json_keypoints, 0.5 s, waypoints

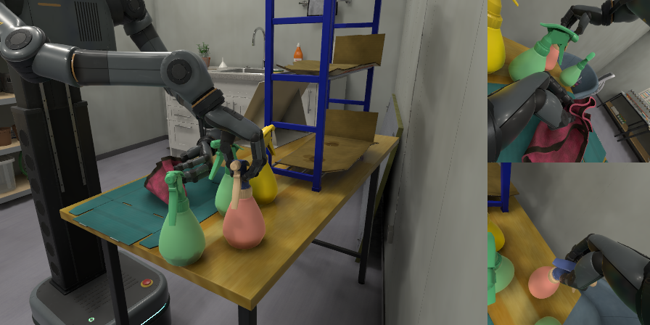R 753 -27 167, -1 0 -100, 88 47 -1, 15, tips 17 29 124, 25 61 124, 6 59 125, -13 57 122. L 499 21 95, -24 -95 -22, -97 21 13, 1, tips 13 -30 123, 23 -47 123, 6 -48 125, -12 -45 120. Base. Camera 1148 -535 413, -58 75 -34, 79 61 -1
{"right": {"points": [754.3, -27.2, 287.0, 737.9, -35.0, 167.1, 768.5, -18.6, 166.9], "thumb": [16.5, 29.0, 124.1], "index": [24.8, 61.1, 124.4], "middle": [5.6, 59.4, 124.6], "ring": [-13.5, 57.2, 121.8]}, "left": {"points": [527.8, 134.8, 122.1, 489.0, 23.6, 96.7, 509.7, 19.0, 94.0], "thumb": [12.8, -29.6, 122.7], "index": [23.4, -46.5, 123.4], "middle": [5.6, -48.2, 124.9], "ring": [-12.4, -44.9, 120.0]}, "base": [0.0, 0.0, 0.000]}

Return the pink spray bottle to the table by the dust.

{"right": {"points": [754.3, -27.2, 285.8, 726.5, -40.9, 166.1, 779.7, -12.5, 165.6], "thumb": [16.5, 18.4, 123.1], "index": [25.9, 75.3, 124.4], "middle": [5.6, 74.9, 124.6], "ring": [-14.6, 74.5, 120.8]}, "left": {"points": [528.0, 134.7, 122.0, 489.8, 23.3, 96.6, 509.2, 19.1, 94.0], "thumb": [17.7, -45.0, 118.5], "index": [22.4, -37.7, 119.3], "middle": [5.6, -42.1, 121.8], "ring": [-12.2, -44.8, 119.8]}}
